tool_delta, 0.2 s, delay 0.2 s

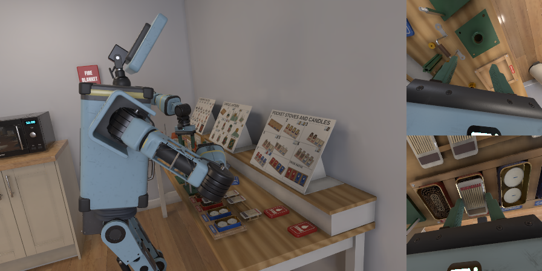R -20 529 1067, 0 100 0, 32 0 -95, 45. L -134 399 1467, 0 100 -1, -90 0 44, 67. Base. Camera 1386, -2 23 97, 99 10 0

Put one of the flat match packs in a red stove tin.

R498498505500500500494 L500500500 B500500500
